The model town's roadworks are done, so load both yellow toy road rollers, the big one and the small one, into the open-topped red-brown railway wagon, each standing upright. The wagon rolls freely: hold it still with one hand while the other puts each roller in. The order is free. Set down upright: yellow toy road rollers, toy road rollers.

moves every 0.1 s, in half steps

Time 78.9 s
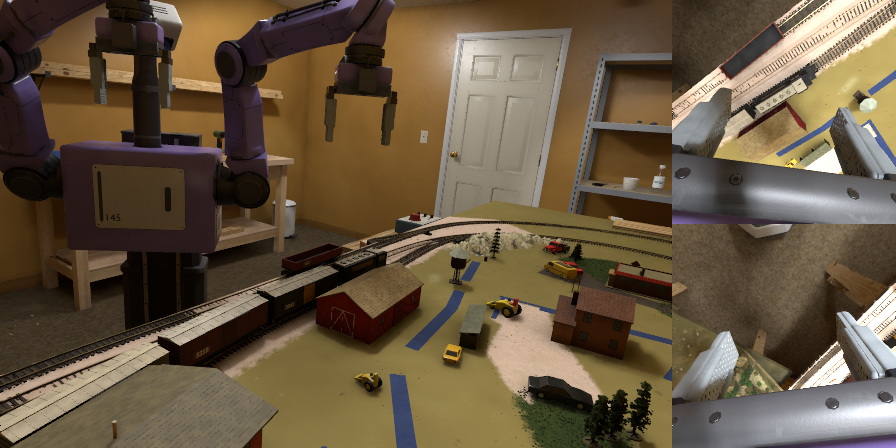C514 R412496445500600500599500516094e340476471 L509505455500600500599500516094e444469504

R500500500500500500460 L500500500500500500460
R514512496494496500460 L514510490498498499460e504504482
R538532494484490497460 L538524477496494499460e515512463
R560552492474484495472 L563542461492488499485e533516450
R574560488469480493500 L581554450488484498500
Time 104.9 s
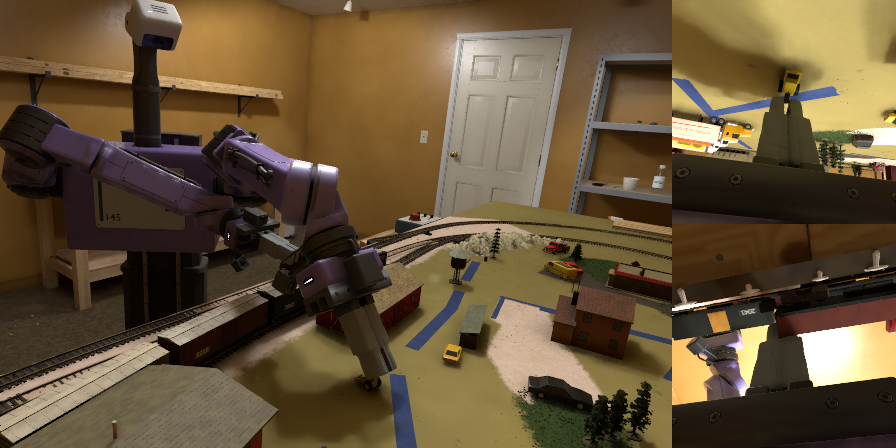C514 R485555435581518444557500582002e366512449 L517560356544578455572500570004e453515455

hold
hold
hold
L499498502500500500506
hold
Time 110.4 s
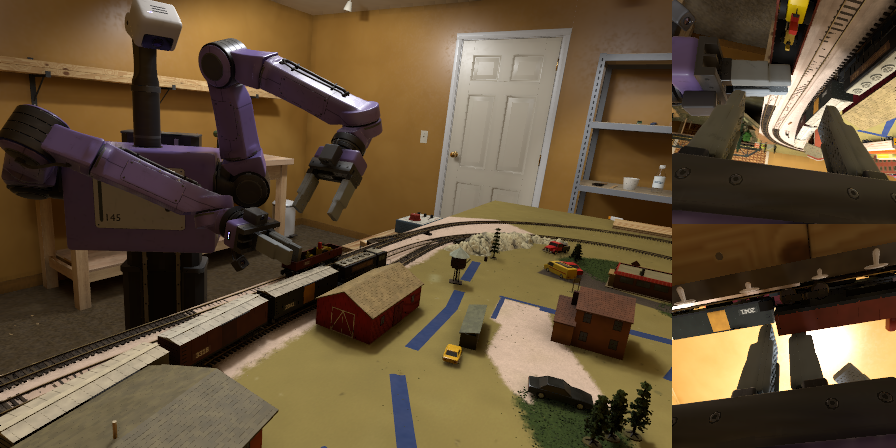C514 R485555435581518444557500582016e366512449 L492536449465578448583500444070e436470504

R498498499 L524442517e503498503
R498482499 L515464512e504498501
R494464498500500500540
R487442493500500500540
R476432489500500500537e462468493
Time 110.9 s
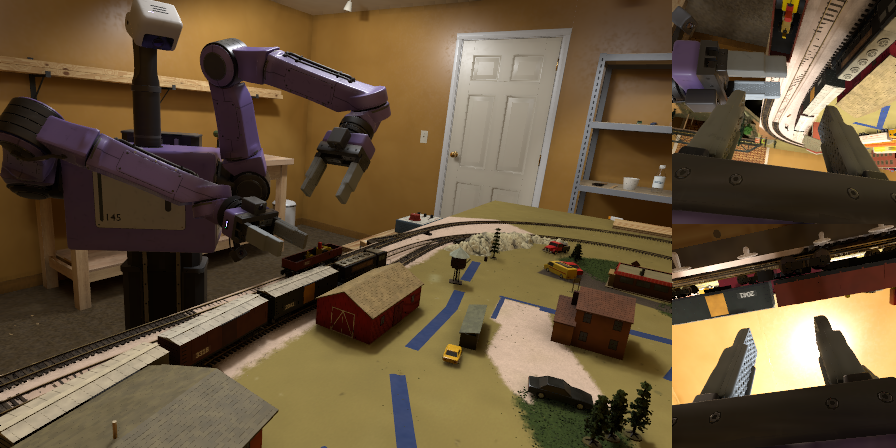C514 R484548435581518444557500582069e363509449 L495530450464578448583500444070e436470504

R467426486
R460432481 L499500502
R458442481
R462454482
R474472489
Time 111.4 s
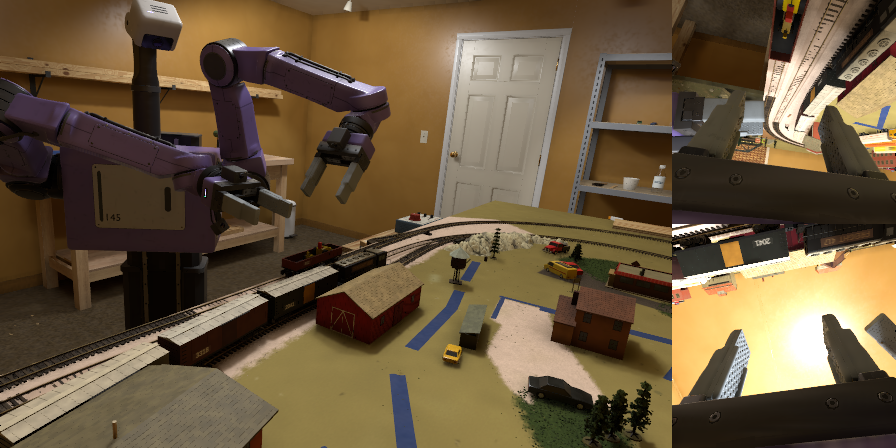C514 R475535431581518444557500582070e352502448 L495530451464578448583500444070e437470505

R487488493
hold
hold
R500500500
hold
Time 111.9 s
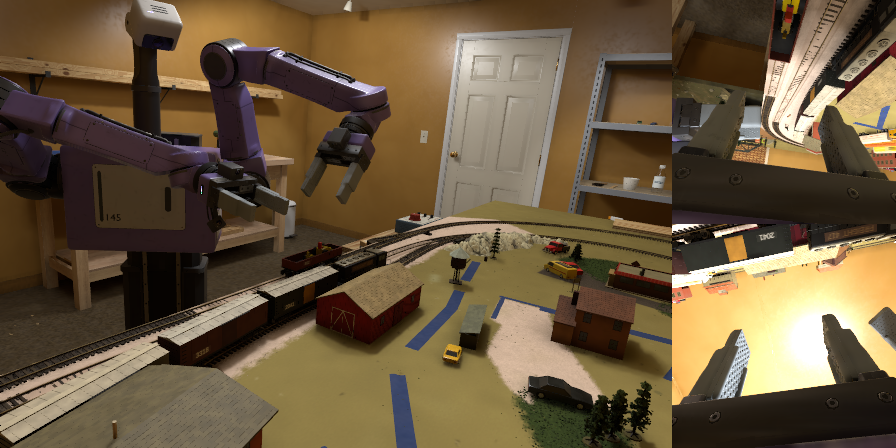C514 R474534430581518444557500582070e351501447 L495530451464578448583500444070e437470505

hold
hold
hold
hold
hold
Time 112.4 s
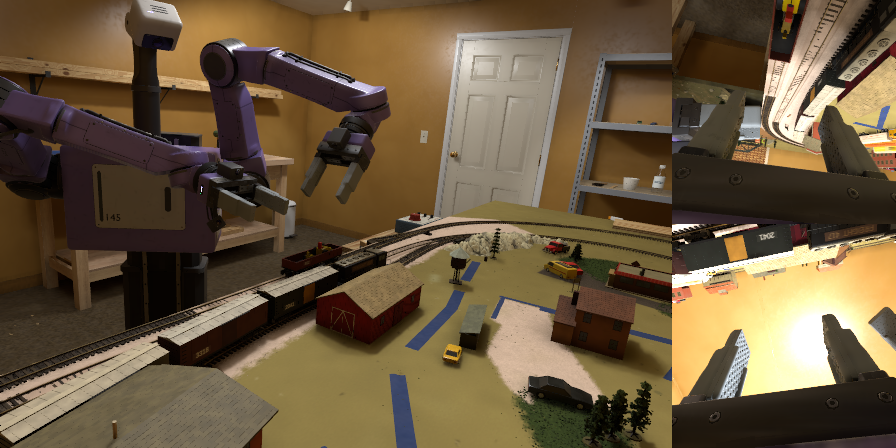C514 R474534430581518444557500582070e351501447 L495530451464578448583500444070e437470505

done
